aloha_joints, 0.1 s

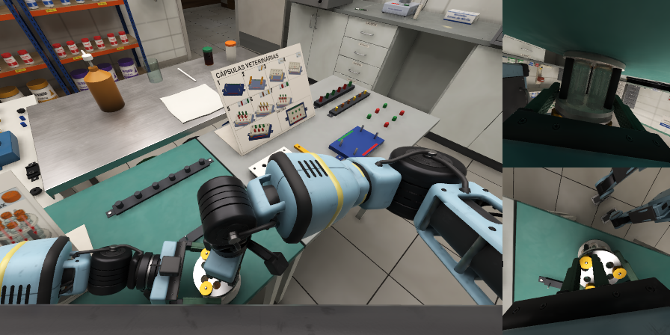R joints 86 8 -90 116 -105 95 36, 277 34 101, 0 0 -100, -95 31 0, 21. L joints 68 61 -106 123 -3 17 -134, 272 75 61, 3 -97 -26, 100 3 1, 94. Torso joints 498. Base. Head 0 47. Camera 119 0 562, 68 0 -73, 0 -100 0
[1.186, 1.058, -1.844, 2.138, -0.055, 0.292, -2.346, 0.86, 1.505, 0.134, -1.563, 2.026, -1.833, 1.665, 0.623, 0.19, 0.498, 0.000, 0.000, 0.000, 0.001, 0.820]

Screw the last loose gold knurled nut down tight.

[1.184, 1.058, -1.842, 2.138, -0.054, 0.291, -2.347, 0.77, 1.463, 0.132, -1.525, 2.027, -1.858, 1.710, 1.073, 0.00, 0.498, 0.000, 0.000, 0.000, 0.001, 0.821]
